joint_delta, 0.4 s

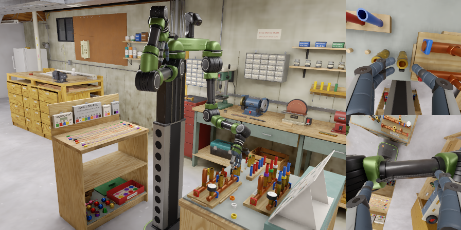R joints 69 80 130 1 110 -1, 143 -381 1643, 0 1 -100, 39 -92 0, 126, tips 0 -75 146, 12 74 147, -12 74 147. L joints -21 0 93 38 -79 108, 435 14 962, 0 0 -100, 0 -100 0, 35, tips 0 27 146, 12 -25 146, -12 -26 147. Torso joints 839. Base. Camera 1115 -1465 1733, -61 74 -27, 77 64 3

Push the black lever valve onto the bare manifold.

R500500500500500500500 L499504450509539470487t500492500i500506499m500509500 B500500500
